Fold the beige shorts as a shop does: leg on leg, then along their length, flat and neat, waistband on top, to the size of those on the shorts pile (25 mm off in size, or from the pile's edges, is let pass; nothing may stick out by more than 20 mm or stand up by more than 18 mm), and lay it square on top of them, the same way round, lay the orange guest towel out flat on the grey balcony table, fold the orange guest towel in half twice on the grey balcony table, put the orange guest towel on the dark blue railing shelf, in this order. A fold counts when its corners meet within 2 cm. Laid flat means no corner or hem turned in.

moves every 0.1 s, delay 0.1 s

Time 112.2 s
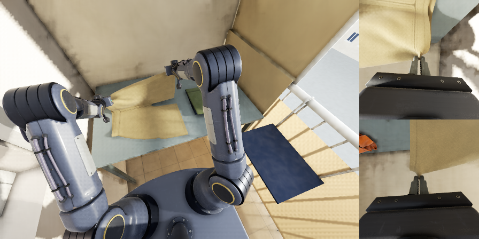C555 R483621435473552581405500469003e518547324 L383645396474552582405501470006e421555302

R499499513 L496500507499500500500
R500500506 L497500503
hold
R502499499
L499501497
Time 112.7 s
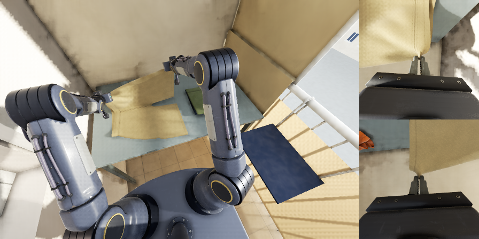C555 R481620441474553581405500470003e519550329 L381645401475553581405500470006e419557303

hold
R503501498 L499501497
R504503495 L500502495
R505504492 L500503493
R506506488 L501504491500499501500
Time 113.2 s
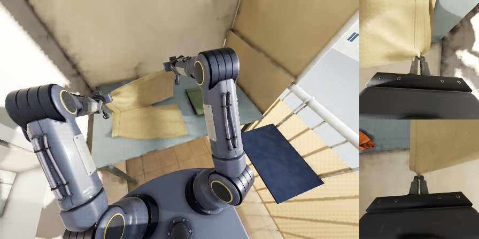C555 R482621440474553581405500469003e519550328 L382645400475553581405500470006e420557303

R507510484501500500500 L502506489501499501500
R509514481502500500500 L503508486
R508516479 L503510486501500501500
R508517479502500500500 L502510486
R508518480502500501500e481503494 L502511486501499501500e507505507
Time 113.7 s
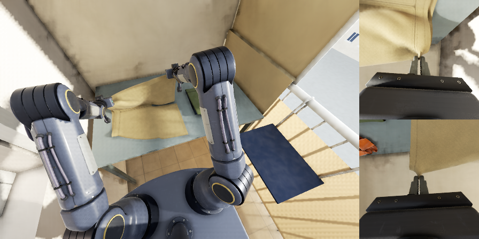C555 R484625433473551582405500469003e515548324 L383648396474552582405500470006e422557304

R508519480502500501500e480505495 L503512487e508506508
R507519481502500500500e481506497 L503512488502499500500e505507507
R507519481502501500500e483507499 L503511488e503507507
R507520481502501500500e485508500 L502511487501500501500
R507519480502500501500e486509501 L503511488501500501500
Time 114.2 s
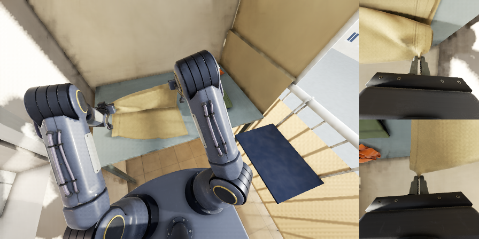C555 R488636422473548583405500469003e506549321 L385655389473549583405501469006e425559307

R507519480 L503511488501500501500
R507518482502500500500 L503508488
R507519481502500500500 L502509488501499501500
R507518481502500500500 L502509489
R507518482502500501500 L503508490501500500500
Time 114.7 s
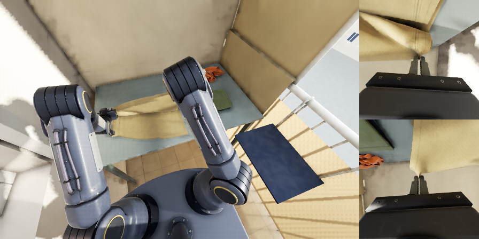C555 R491647412472545585405500469003e499554322 L387660384473547584405500469006e426561309

R507519481 L503508489502500500500
R506518480501500500500 L503509489
R506517481502500500500 L503508490501500501500
R507517481 L503507489501500501500
R507517480502500501500e487518506 L503507489
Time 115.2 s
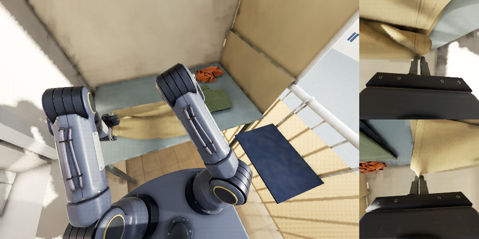C555 R494657402472542586405500469003e494560325 L388665378473545585405500470006e426565311

R507516480 L503508489502499500500
R507515480502500500500 L503507489
R507514479502501500500 L503507488501500501500
R507515478502501501500 L503507488501500501500
R507514478502500501500 L503507488502500501500
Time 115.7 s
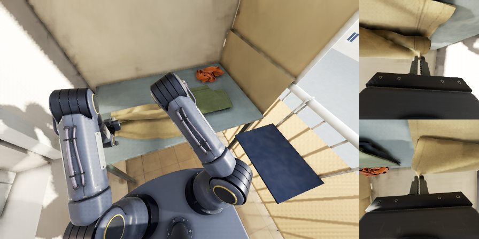C555 R498665392472539588405500469003e488569328 L390669373472543586405500469006e425568314

R508514478502500500500 L503507489
R508513477502500500500 L503507488502499500500e501510507
R508513477502500501500 L503506488502499500500e502510506
R508512479 L502505489
R507510482502500500500e492523504 L502505490501500501500
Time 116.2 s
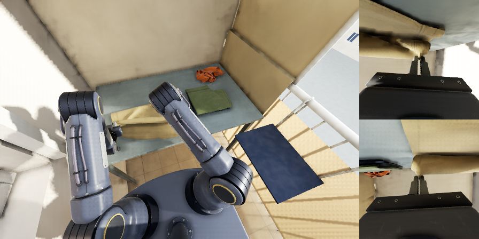C555 R501673380471536589405500469003e484582332 L392674367472541587405500469006e425573317

R506507486 L501503492
R505505489 L500503494
R504502493500501500500 L500501496501499500500
hold
R502500499
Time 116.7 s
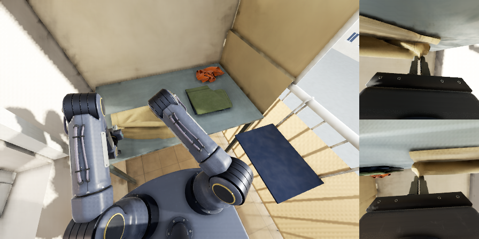C555 R503677373471534589405500469003e482590334 L393676363472539588405500470007e425576318

hold
hold
R502499500500500500537 L499499500500500501533
hold
hold
R500500499
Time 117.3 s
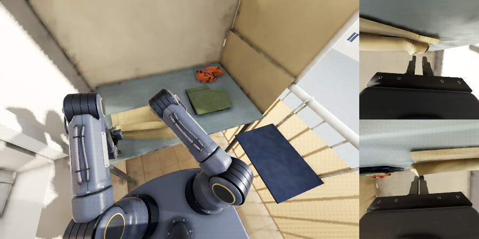C555 R504677373471534589405500469007e482590334 L393676363472539588405500470024e425576318

hold
hold
hold
hold
R500497499 L501497499499500499500
R500494499498500499500 L501494498498500499503
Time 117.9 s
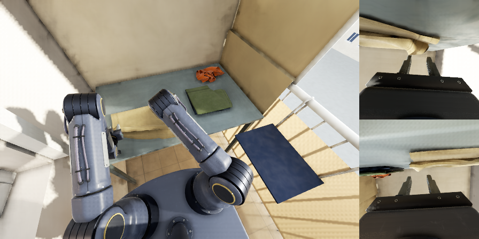C555 R503677373471534589405500469040e482590334 L393676363472539588405500470040e425576318

R501491499495500498505 L501490497496500499506
R501487499493500498500 L501486496494500498500
R501482498491501497510 L501483496492500497511
R501479498489500496500 L501480496490500497500
R501479498487500496504 L501479496488500496500
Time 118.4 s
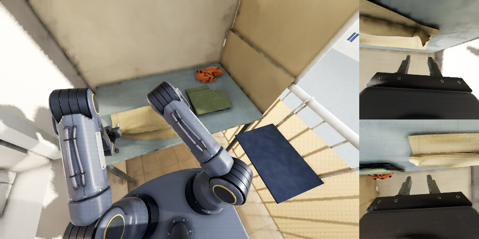C555 R503671373473544586405500469047e484576329 L393670362473548584405500470051e426566312

R501481498487500496500 L502481497488500496500
R500482499487500496500 L502482497488500496500
R500483500487500495500 L502484497488500496500
R500483501486500495503 L502484497488500496503
R500485500486500496500 L502486496488500497500
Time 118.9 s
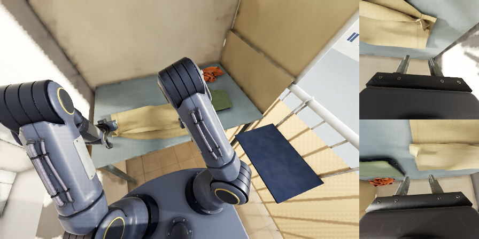C555 R503661373476565572405500469051e499548315 L394660361478567571405501470051e425548296

R500488500488500496500 L503489497489500497504
R500490501490500496500 L502491498490500497500
R500493501492501497500 L501494498492499497500
R500495501494501498500 L501495498495500498500
R501497500497500499500 L501497499497500499500
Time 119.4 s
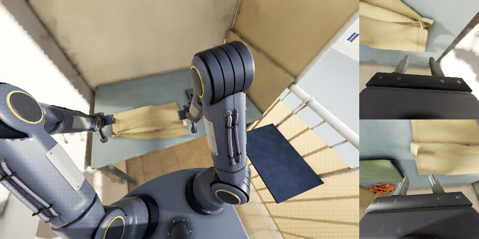C555 R503655374482580557405500469054e516537307 L394655360482580557405500469055e420542286

hold
hold
hold
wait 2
R501500499 L501500499
hold
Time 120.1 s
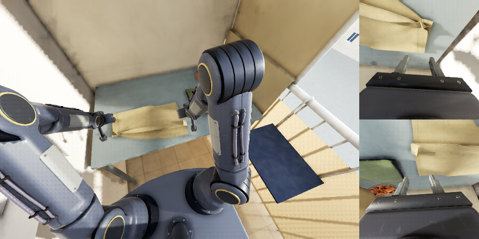C555 R503655374482582555405500469054e518536307 L395654360482582554405500469055e419542285

R501500499 L501500499
hold
hold
R498500501498500499504 L502500502499500500503
R494501504496500499510 L503501505497500499510
R490502508494500498500 L504502509494500498500
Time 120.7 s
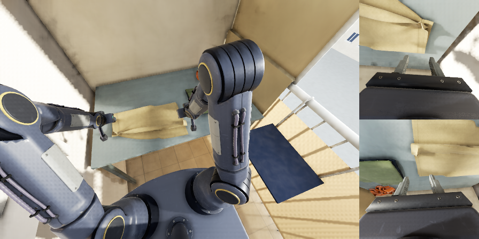C555 R503655374483582554405500469054e518537307 L395655360482582554405500469055e419542286

R487504510492500497521 L504505511492500497520
R483507512490500497500 L505509513489500497500
R481511513488500496517 L506512514487500496511
R481515513486500496500 L507514515487500495500
R483517512486500496511 L506516513487500496510
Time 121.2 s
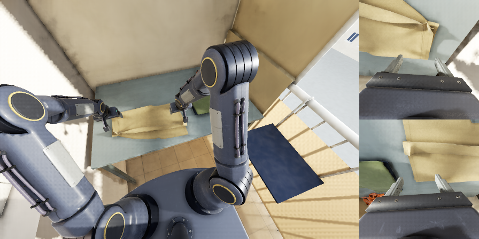C555 R494660381489592537405500469085e521541317 L398660368488592536405500469086e414548291

R484518511486500496500 L506518511487500496500
R485520510487500496507 L506520510487500496507
R488522509488500496500 L504522508487500496500
R489526508489500496505 L505524507488500497506
R490530507490500497500 L504528506489500499500
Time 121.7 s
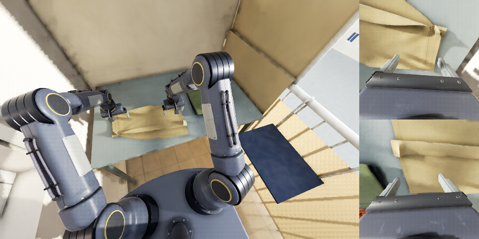C555 R486671387496599512405500470108e518554332 L400671373495599512405499469109e412562304

R492532505491500498500 L504530504490500500500
R497528500494500498500 L503526498493500500500
R501520494497500499500 L503518493497500500500
R503511490 L503510490
R503506490 L503506490
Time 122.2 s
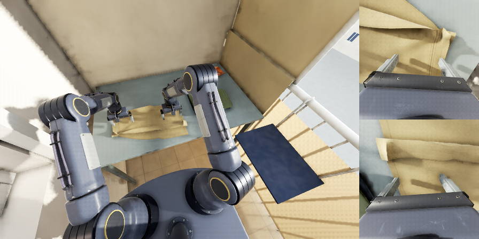C555 R483685387500600500405500470108e513569342 L403684373496600499405496469109e413575314

R502503494 L502502493
L501500497
R501499499
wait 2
R501499497 L501499497
R502499494 L501499495
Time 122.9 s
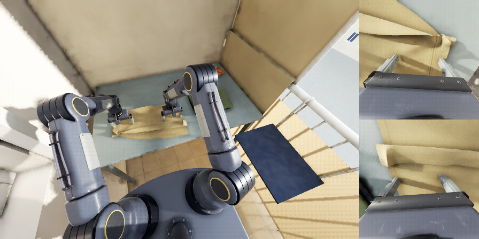C555 R484687385500600500405500470108e513568342 L403686371496600499405496469109e413575313

R503499491 L502499493
R503499489 L503499491
R504500485 L505499488
R505500482 L505499485
R506499481 L505499484
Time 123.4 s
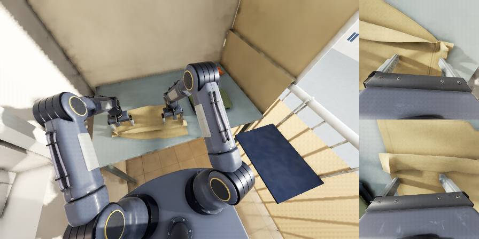C555 R485687380500600500405500470108e513566340 L404686367496600499405496469109e413572312

R506499481 L506499484
R506499481 L506500484
R506499482 L505500485
R505499484 L504499486
R504500487 L504499488
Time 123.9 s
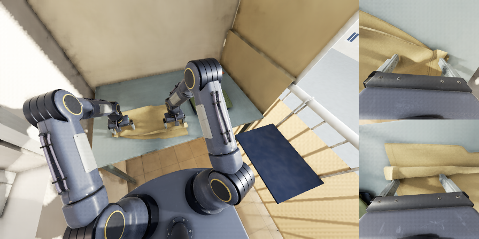C555 R488687370500600501405500470108e514561337 L407686359496600499405496469109e414567309

R503500490 L503499492
R502499493 L502499495
hold
hold
R500500499
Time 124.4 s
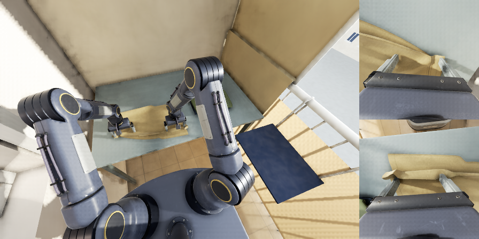C555 R489687366500600501405500470108e513559336 L408686355496600499405496469109e415565308

hold
L501500499
R501500497 L501500497
R502500494 L502500495
R504499491 L503499492
R505499488 L504499489
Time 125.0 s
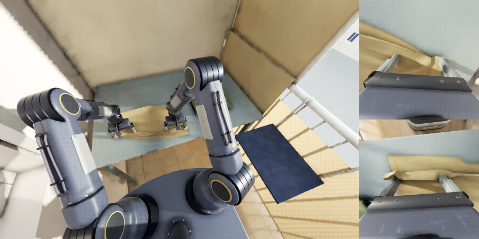C555 R490687365500600500405500470108e513559335 L409686354496600499405496469109e415565308

R505500484 L505500487
R506500481 L507500485
R507500480 L508500484
R507500480 L509500483
R507500479 L509500483
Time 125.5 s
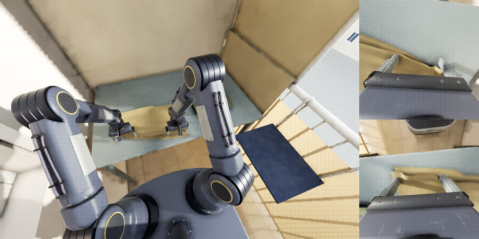C555 R493687356500600501405500470108e513556332 L412686347496600499405496469109e416561306

R506499480 L510498484
R505495484 L511495485
R504491489 L510492486
R502486493 L507488490
R501482497502500501495 L504484494502500500494
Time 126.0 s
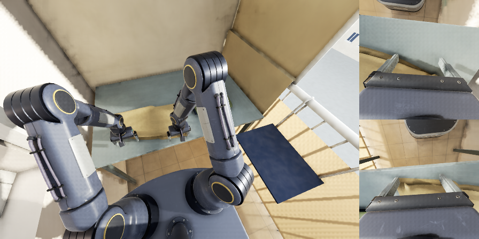C555 R495685348500600501405500470108e513552328 L417684339496600499405496469109e420557303

R500481499504500501500 L502482498504500500500
R499482501504500501491 L501482500505500501490
R497482503504499501500 L500483502505500501500
R497482505505500502486 L499482503505500500495
R495481506505500502500 L498481504505500500500
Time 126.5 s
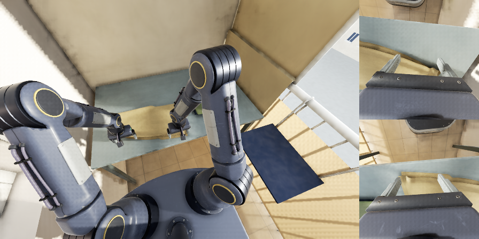C555 R495676348498600507405500469099e516545321 L418676339495600506405497469099e421549296

R494481508505500501497 L498481505505500501497
R495483509505500501500 L498483506505500501500
R496487507504500501500 L499486505504500500500
R496490506 L499489504503500500500
R497493505502500501500e506499500 L499492503
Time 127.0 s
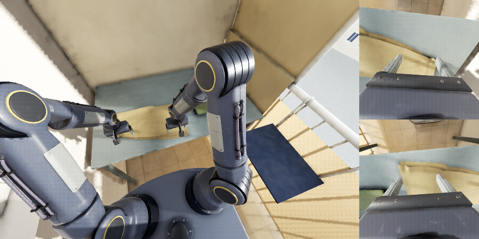C555 R492666353495599516405500469091e518540314 L416666342495599515405500469091e421544289

Re505500502
hold
R500499499
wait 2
L500499497 B501500499
L499499495 B502499498
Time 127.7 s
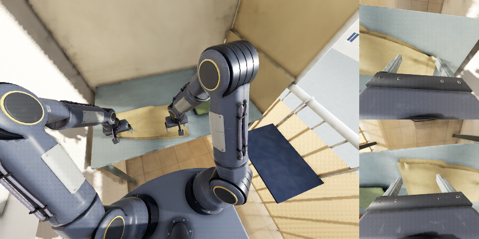C555 R491665354494598517405500469091e520539313 L416665343495599516405500469091e420543288

L498499494 B504498497
L497500491500499500500 B505498496
L496500489 B507497495
L495499486500499500500 B508497493
L495499485500498500500 B510496492
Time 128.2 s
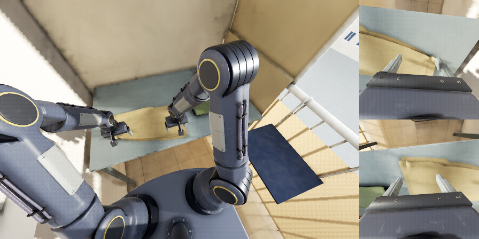C555 R491665354494598517405500469091e520539314 L415665339495599516405500468091e420542286

L494500483500498500500 B511496491
L494499481500498500500 B512495491
L493499479500498500500 B513494490
L493499479500498500500 B513494489
L493499477500498500500 B514494488
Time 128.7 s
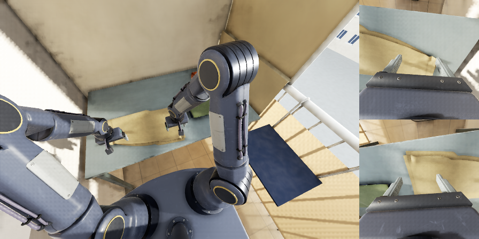C555 R491665354494598517405500469091e520539313 L411665330494599516406500465091e418540280

L493500476500497501500 B515494488
L493500475500497501500 B515494488
L494499477500498500500 B514494488
L493499475500498500500 B515494488
L494499476500497500500 B515494488
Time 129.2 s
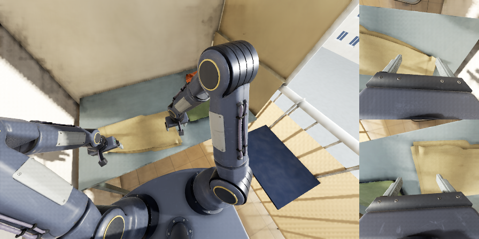C555 R491665354494598517405500469091e520539313 L407665317493598516408500461091e416537273

L494500476 B515494488
L494500477500498500500 B514494489
L495499479500498500500 B513495490
L496499479500498500500 B513495490
L496499482500498500500 B511495491
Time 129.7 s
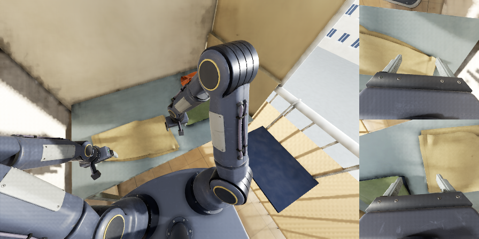C555 R491665354494598517405500469091e520539314 L403665305493598516410500457091e415535265

L496500484500498500500 B510496492
L498499485 B509497493
L497499488500499500500 B508497494
L498500490 B506497495
L500500492499499501500 B504498496
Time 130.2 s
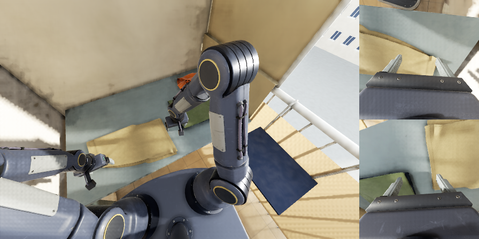C555 R491665354494598517405500469091e520539314 L401665297493598516411501454091e414534260

L500499494 B503499497
L500499497500500500500
hold
hold
hold
